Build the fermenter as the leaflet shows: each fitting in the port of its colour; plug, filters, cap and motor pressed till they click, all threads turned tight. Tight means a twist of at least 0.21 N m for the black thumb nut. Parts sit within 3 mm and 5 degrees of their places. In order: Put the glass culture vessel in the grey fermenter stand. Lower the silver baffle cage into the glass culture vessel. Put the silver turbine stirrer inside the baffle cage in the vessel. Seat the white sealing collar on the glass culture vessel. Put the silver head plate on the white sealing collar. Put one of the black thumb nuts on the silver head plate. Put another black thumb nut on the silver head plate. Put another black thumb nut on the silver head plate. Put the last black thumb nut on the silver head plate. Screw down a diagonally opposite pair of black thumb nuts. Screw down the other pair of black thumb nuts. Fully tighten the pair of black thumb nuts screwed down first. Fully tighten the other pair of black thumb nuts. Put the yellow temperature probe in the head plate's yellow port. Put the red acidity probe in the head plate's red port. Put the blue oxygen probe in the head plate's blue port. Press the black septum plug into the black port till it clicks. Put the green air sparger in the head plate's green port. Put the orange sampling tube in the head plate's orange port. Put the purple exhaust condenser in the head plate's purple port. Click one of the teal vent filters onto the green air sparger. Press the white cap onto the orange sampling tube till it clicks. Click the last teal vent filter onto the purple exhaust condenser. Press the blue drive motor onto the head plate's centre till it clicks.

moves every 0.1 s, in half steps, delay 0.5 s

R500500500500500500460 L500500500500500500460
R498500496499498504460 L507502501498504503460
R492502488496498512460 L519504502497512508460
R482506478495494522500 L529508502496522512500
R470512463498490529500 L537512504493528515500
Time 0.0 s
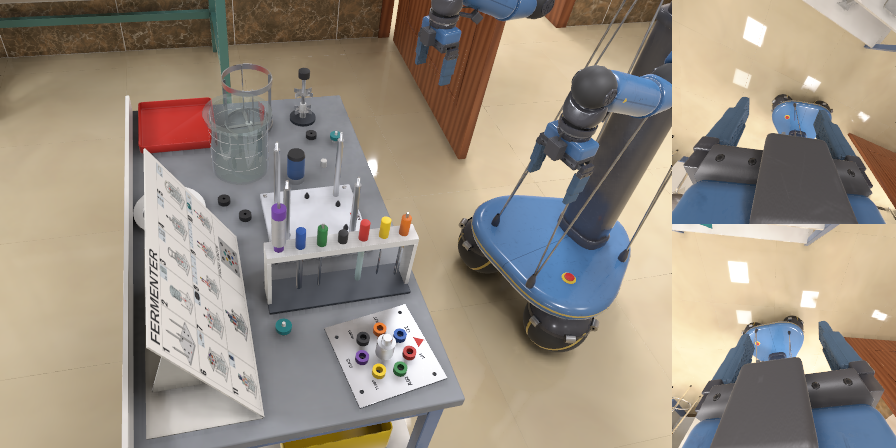C546 R575697574500600500452500588094e639663615 L625697474500600500452500588094e689661517

R466516453499488530467 L542514505493530518467
R464516449499486533500 L542514505495530519500
R463514450498486532500 L541512507495532519500
R467514455499488527500 L541512507498532519500
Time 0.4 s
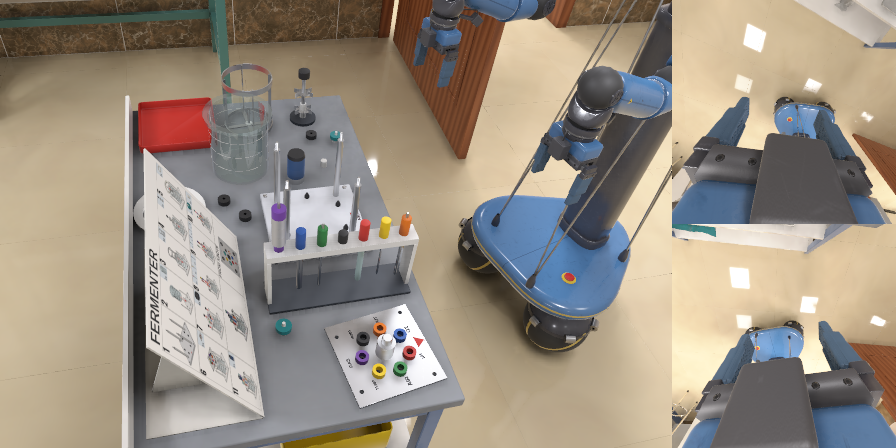C546 R572698572491600498450497587083e641664615 L629699474495600498461500592083e694665519

R473510466498492522500 L542514508498530519500
R483506476499494514500 L541514510499530520500
R490504487499496507500 L541512510501530518500
R497502495500498503500 L537510509502528517500
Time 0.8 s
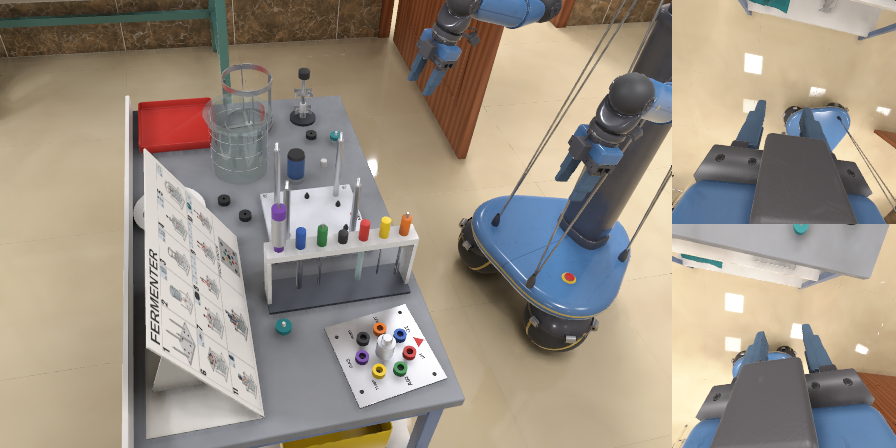C546 R564702561469595495444486581050e644665612 L638701476480598496484500599050e708671526

L528508507502522514500
L521506506501516508500
L513504503501508506500
hold
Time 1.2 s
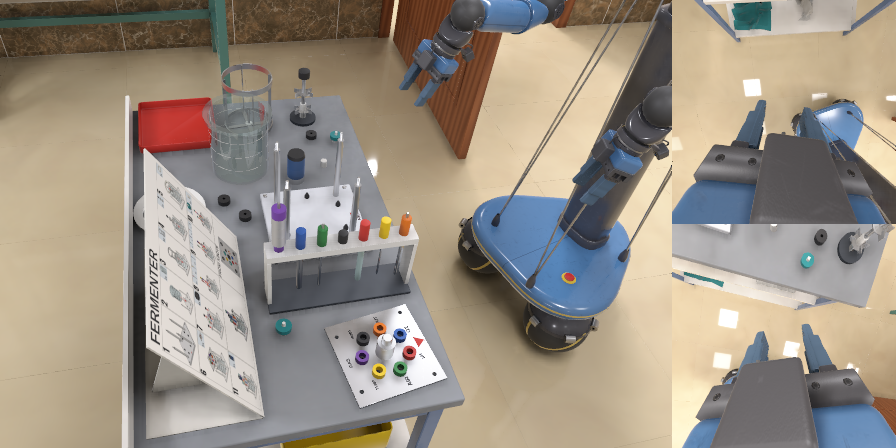C546 R560704555459591493442480579050e644664610 L647704478465594503507500600050e719674532

L500500500500500500500
hold
hold
R500494500 L502494501
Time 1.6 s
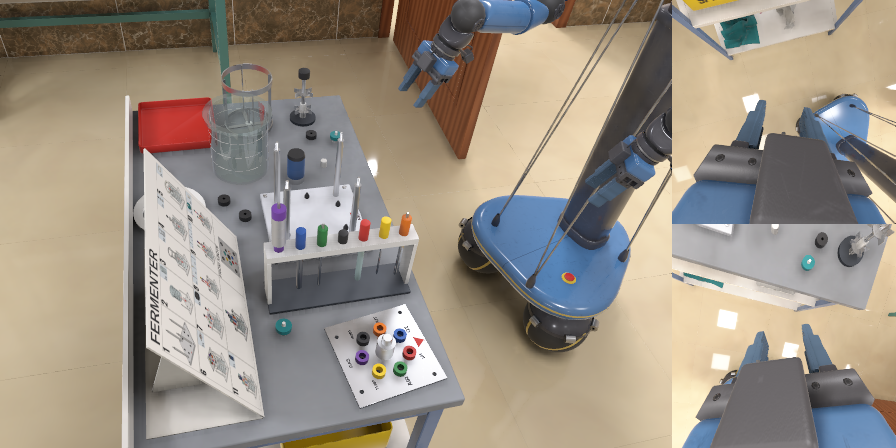C546 R560704555459591493442479578050e644664610 L652706479458591508520500598050e723675535

R500480500e500482500 L502480501e500482500
R500464500e500464500 L500464500e500464500
R500452500e500456500 L500454500e498456499
R502450501e500458500 L502450501e497458498
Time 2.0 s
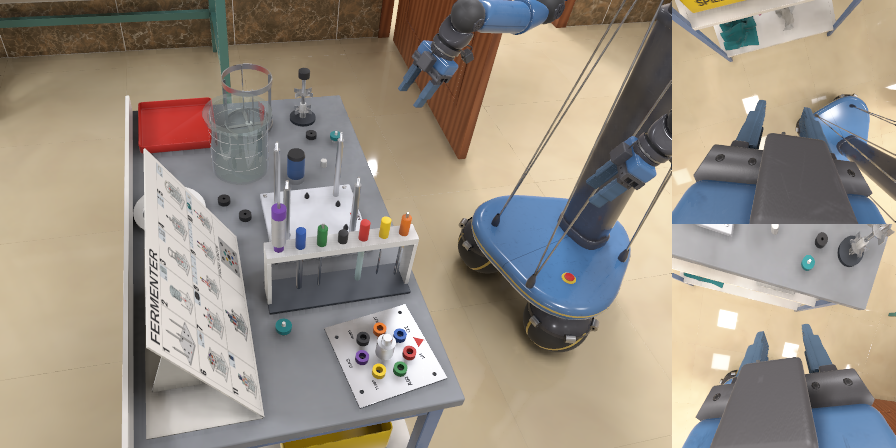C546 R560704555459591493442479578050e644664610 L652706479458590508520500598050e723675535

R502452501e500460500 L500450500e497458498
R500460500e500460500 L500458500e498460499
R500462500e500460500 L500464500e500460500
R500466500e502460501 L500468500e502460501
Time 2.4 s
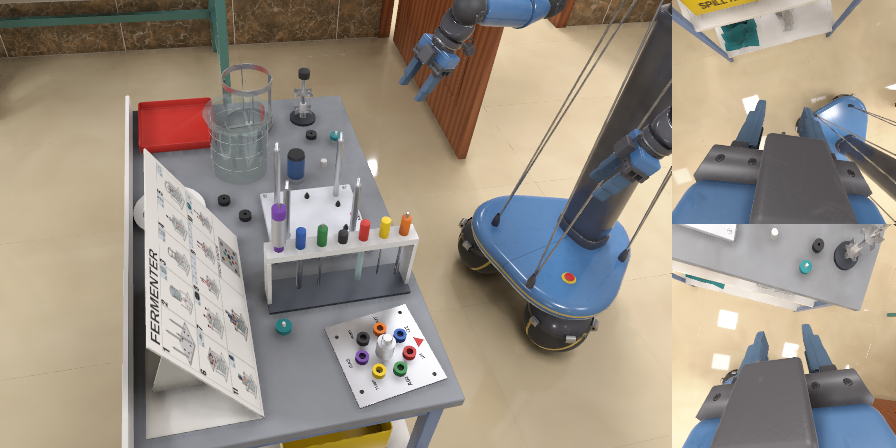C546 R560697555458591493442479578050e644658610 L652699479458591508520500598050e723669535

R500478500e502468501 L502478501e503466502
L502492501
hold
hold
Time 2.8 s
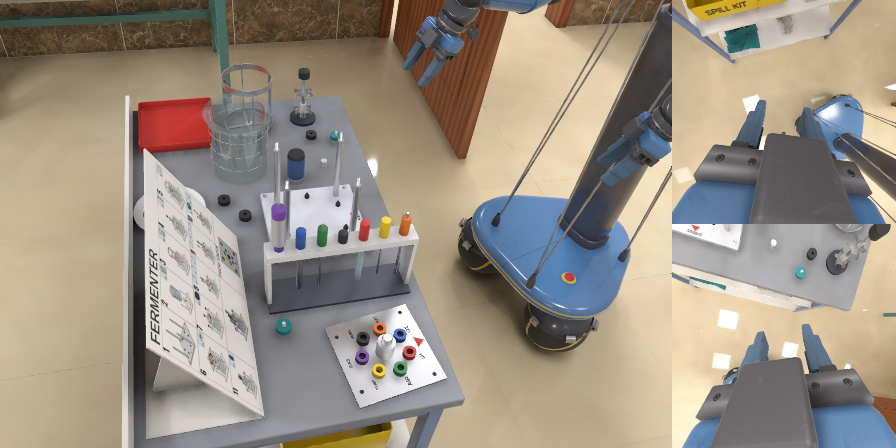C546 R560687555459591493442479578050e644649610 L652689479458591508520500598050e722660535

hold
hold
B501501500
B504502499
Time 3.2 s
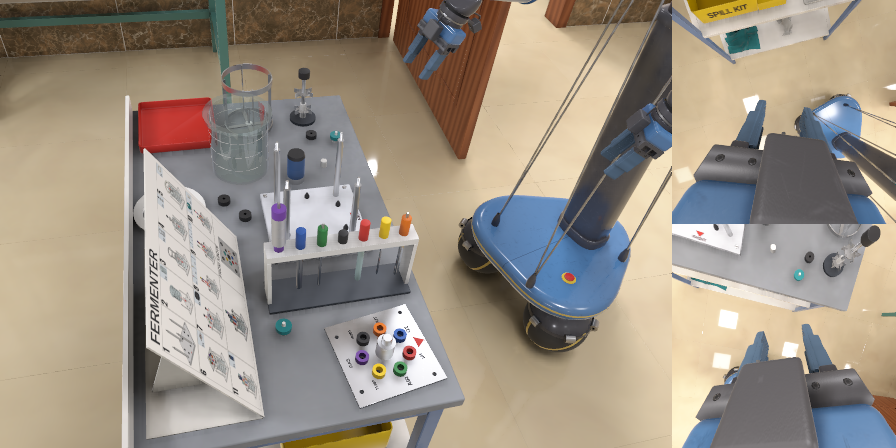C546 R560684555459591493442479578050e644644610 L652686479458591508520500598050e723655535

B507503498
B509504497
B511505496
B515506495
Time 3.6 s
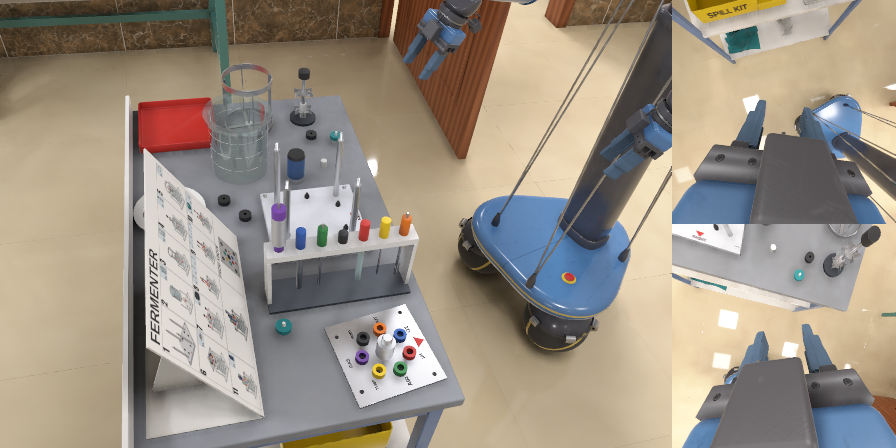C546 R560684555459591493442479578050e644645610 L652686479458591508520500598050e723656535

B517508494
B519509494
B522510493
B524511492
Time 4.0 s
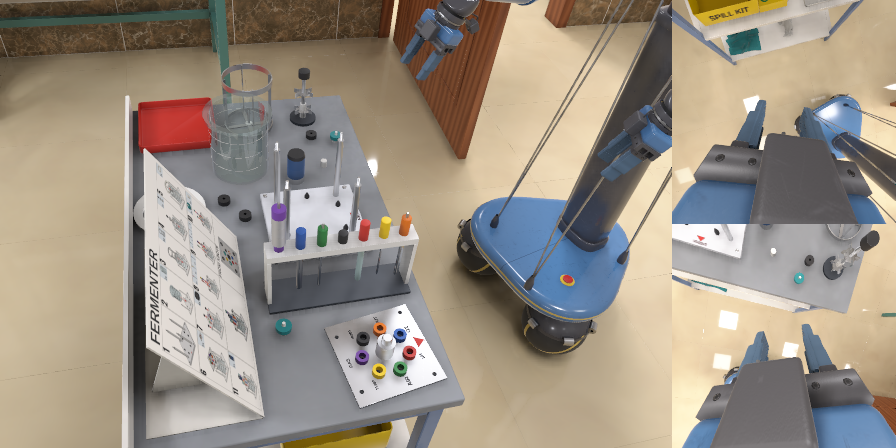C546 R558684553458591493442479579050e643645608 L649686476458591508520500598050e721656533

B526512491
B528513491
B530514491
B531514490
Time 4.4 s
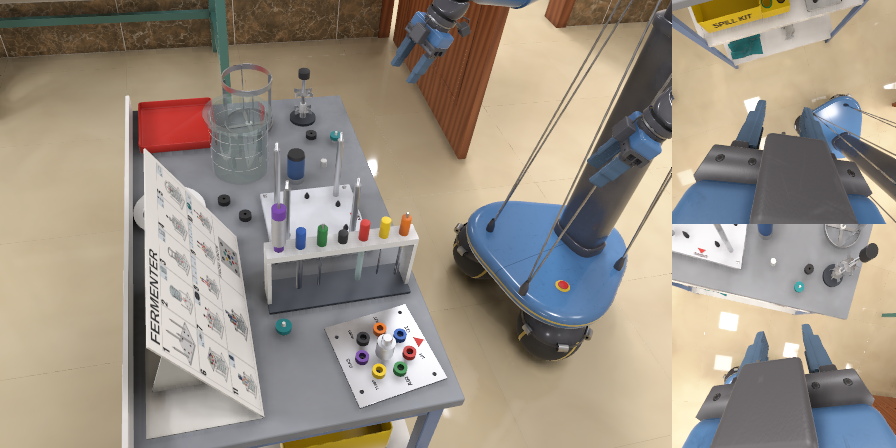C546 R551684550458591494444479580050e638645603 L642686471459591509522500598050e715656526

R500500500 B533514489
B534515489
B535516489
B536517488
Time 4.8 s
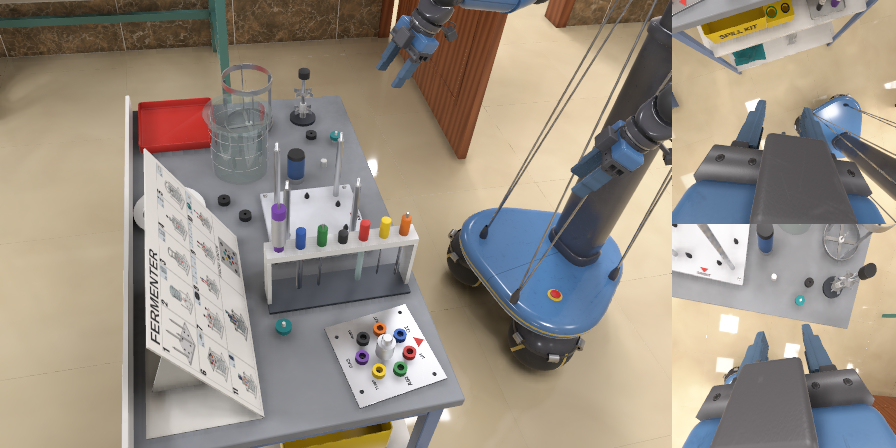C546 R541684543458591495446479582050e628645593 L628686461459591511525500597050e702656514

B537517488
B537517488
B538517488
B538517488
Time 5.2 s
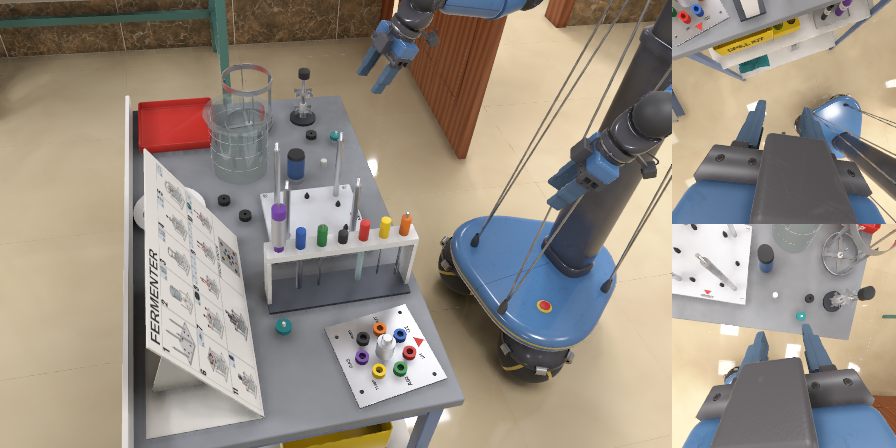C546 R529684536458591497449479583050e618645583 L614686452459591512528500596050e689656501

B537516488
B537516487
B537517488
B536517489
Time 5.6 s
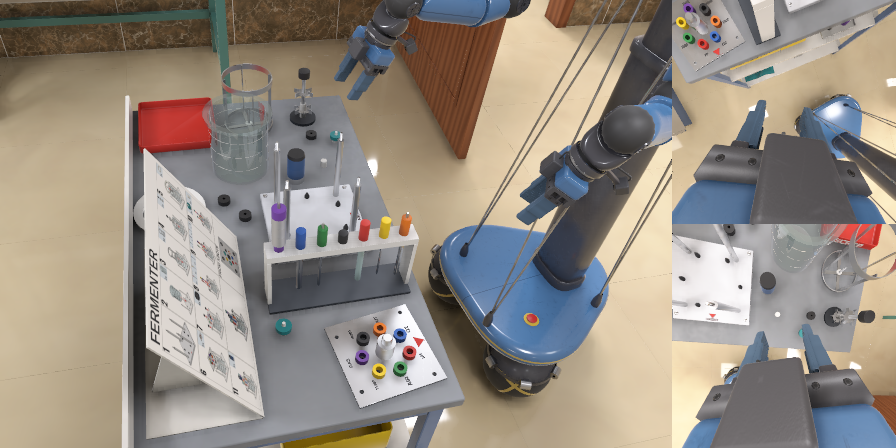C546 R517684529458591498452479585050e609645575 L599686442460591513532500595050e678656491

B535516489
B534515489
B532514489
B531514489
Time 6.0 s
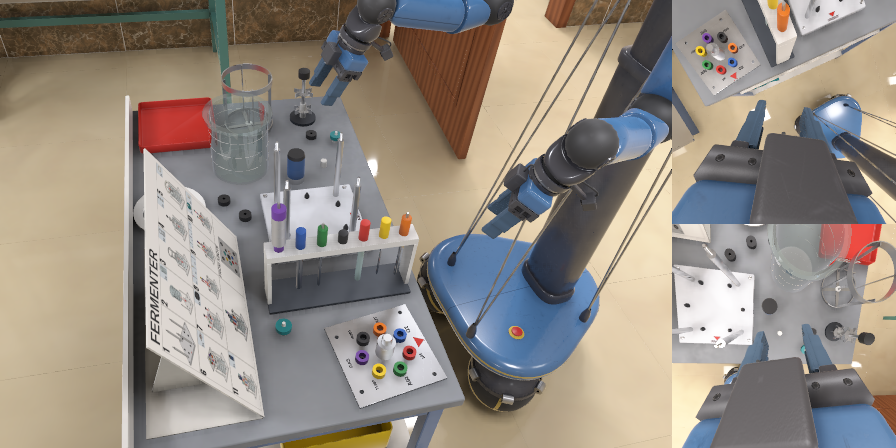C546 R502684522458591500455479587050e594645563 L580686432460591515536500593050e659656475

B530513490
B528513491
B525512492
B523511493
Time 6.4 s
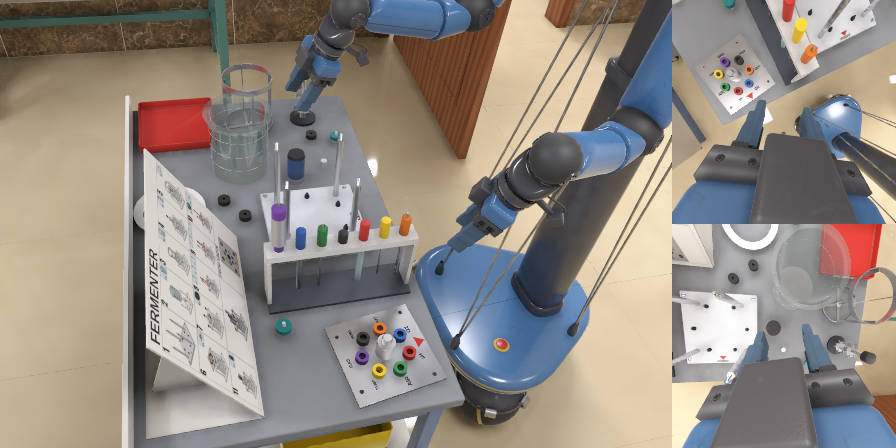C546 R489684516458591502458479588050e583645554 L564686423461591516539500592050e645656465

B521509493
B519508494
B516508495
B514507495
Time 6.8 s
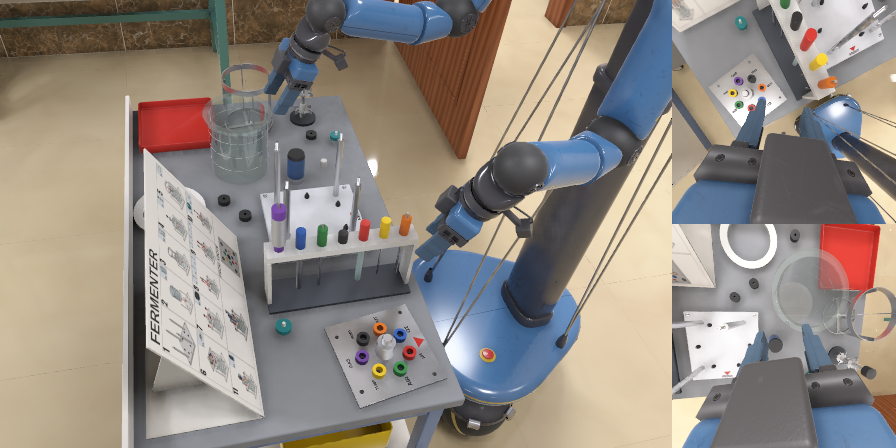C546 R478684512458591503461479590050e573645547 L551686417461591518541500591050e633656456

B511505496
B508503498
B506503498
hold
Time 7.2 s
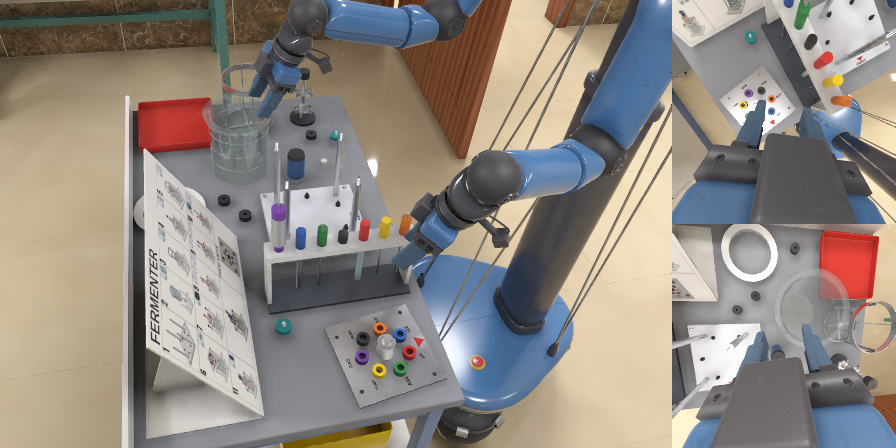C546 R472684510458591504462479590050e568645543 L543686413462591518543500590050e626656451

hold
hold
hold
hold
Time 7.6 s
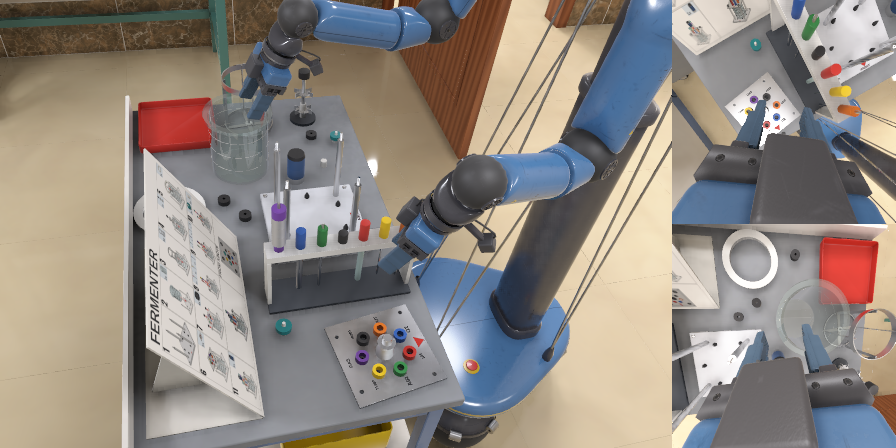C546 R468684508458591504463479591050e564645541 L538687411462591519544500590050e621656448

hold
R496528500
R493556501
R493572501
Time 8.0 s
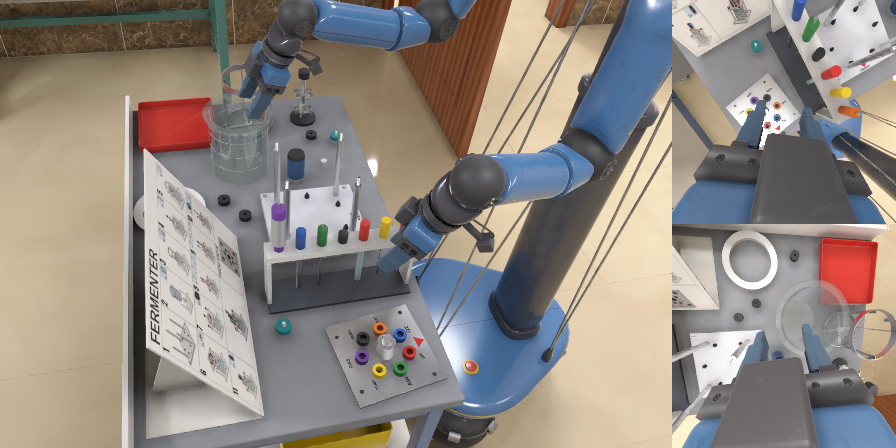C546 R468684508458591504464479591050e563645540 L537686411462591519544500590050e620656447

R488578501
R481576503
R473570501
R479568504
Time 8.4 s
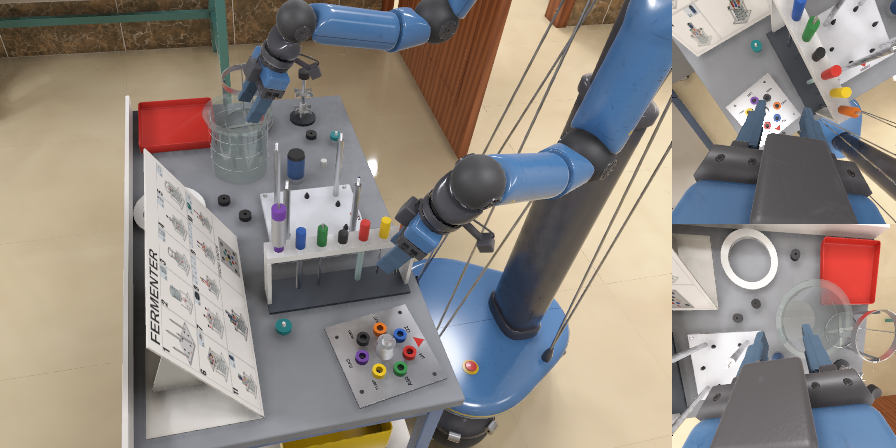C546 R467690508458591504463479591050e563645540 L537686411462591519544500590050e620656447

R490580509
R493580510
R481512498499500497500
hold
